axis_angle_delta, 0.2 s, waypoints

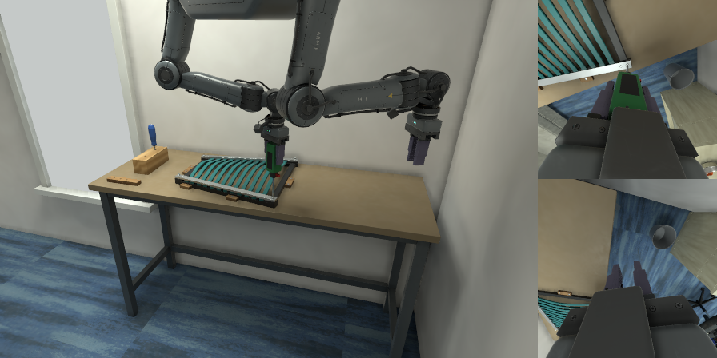R 301 -391 286, 0 0 -100, -61 -79 0, 23. L 177 50 196, 0 1 -100, -7 -100 -1, 46. Base. Camera -630 -729 641, 64 64 -42, 71 -71 0

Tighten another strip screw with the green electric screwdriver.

right position: 0.0 0.0 0.0; rotation: -0.68 -0.50 -0.54 0.6
left position: -0.2 0.1 0.3; rotation: -0.11 -0.13 0.99 1.7; gripper: 3.7
base: 0.0 0.0 0.0
